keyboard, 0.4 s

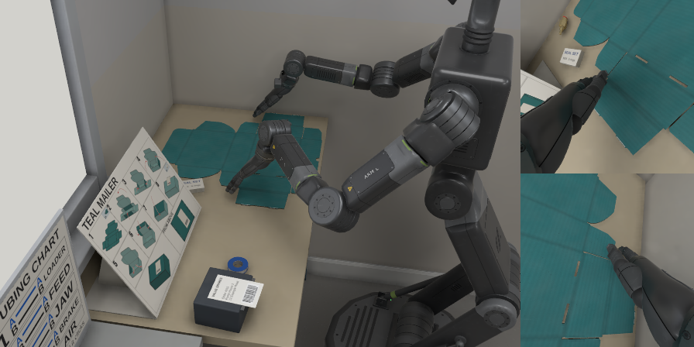R 79 1039 1768, 27 95 -15, -83 31 47, 29, tips 55 104 74, 27 143 97, 4 153 102, -17 145 98, -39 121 88. L 15 1037 1352, 28 95 -13, 86 -31 -40, 28, tips 56 -104 74, 26 -140 101, 5 -154 102, -18 -145 98, -39 -118 91. Base. Camera 1901, 0 59 81, 100 -1 0

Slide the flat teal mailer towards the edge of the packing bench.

R> f10 x1 L> d1 f11 little -1 -3 -2
